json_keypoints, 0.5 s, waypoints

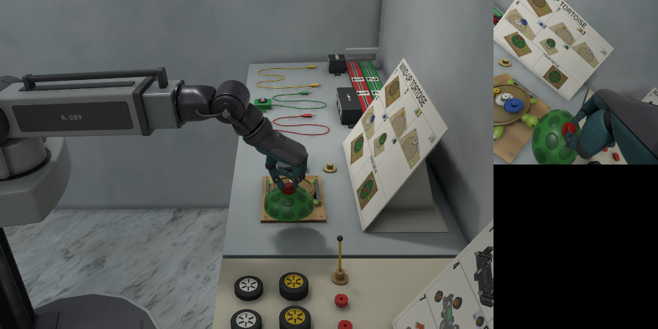R 651 -184 143, 0 0 -100, 98 -21 0, 0, tips 15 32 122, 16 62 122, 7 32 80, -8 29 72, -17 30 62. Base. Camera 442 -1079 744, 11 85 -51, 99 -16 -5
{"arm": {"points": [651.2, -184.2, 262.6, 641.6, -182.1, 142.6, 661.3, -186.4, 142.6], "thumb": [14.9, 32.0, 121.9], "index": [15.8, 61.9, 122.1], "middle": [6.7, 32.4, 79.6], "ring": [-8.3, 29.4, 71.8], "little": [-16.6, 30.4, 62.3]}, "base": [0.0, 0.0, 0.000]}

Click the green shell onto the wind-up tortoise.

{"arm": {"points": [681.6, -79.9, 266.5, 672.1, -78.2, 146.5, 691.8, -82.0, 146.5], "thumb": [15.9, 40.0, 119.9], "index": [16.8, 55.0, 120.8], "middle": [6.7, 31.9, 75.5], "ring": [-8.2, 29.0, 66.2], "little": [-15.7, 30.8, 60.6]}}
